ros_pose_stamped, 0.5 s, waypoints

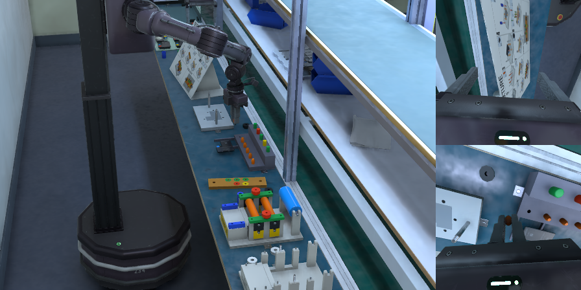R 427 -209 76, 0 0 -100, 35 -94 1, 11. L 391 347 317, 0 0 -100, -100 9 0, 110. Base. Camera -98 -2500 1238, 17 86 -48, 98 -20 0
right_pose: {position: {x: 0.4275, y: -0.2087, z: 0.0758}, orientation: {x: 0.984, y: 0.179, z: 0.001, w: 0.003}}
right_gripper: {position: 0.0110}
left_pose: {position: {x: 0.3907, y: 0.3474, z: 0.3166}, orientation: {x: -0.676, y: 0.737, z: 0.001, w: 0.000}}
left_gripper: {position: 0.1100}
base: {forward: 0.0000, left: 0.0000, turn_left: 0.000}

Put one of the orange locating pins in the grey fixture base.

right_pose: {position: {x: 0.3938, y: -0.0531, z: 0.0999}, orientation: {x: 0.885, y: 0.466, z: -0.001, w: 0.001}}
right_gripper: {position: 0.0002}
left_pose: {position: {x: 0.3910, y: 0.3485, z: 0.3161}, orientation: {x: -0.676, y: 0.737, z: 0.001, w: 0.000}}
base: {forward: 0.0000, left: -0.0001, turn_left: 0.000}
